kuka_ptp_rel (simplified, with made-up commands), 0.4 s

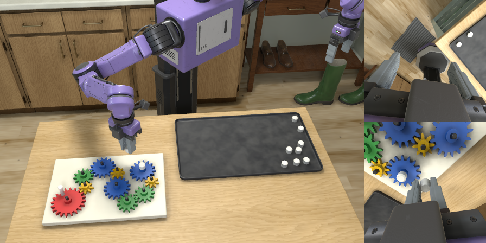R joints 131 117 69 111 -43 -144 127, 310 -570 977, 1 1 -100, -96 -27 -1, 21. L joints 147 20 30 78 -3 -96 53, 556 211 1125, 0 0 -100, 0 -100 0, 94. Torso joints 731. Base. Camera 1094 -1007 1912, -55 48 -68, 66 75 -1

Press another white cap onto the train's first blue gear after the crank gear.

R: PTP_REL {A1 -2.61, A2 2.90, A3 3.03, A4 -8.24, A5 -7.41, A6 4.65, A7 -15.59}
R: GRIP(0.0)
L: PTP_REL {A1 -0.03, A2 0.01, A3 0.00, A4 -0.05, A5 0.02, A6 -0.03, A7 -0.02}
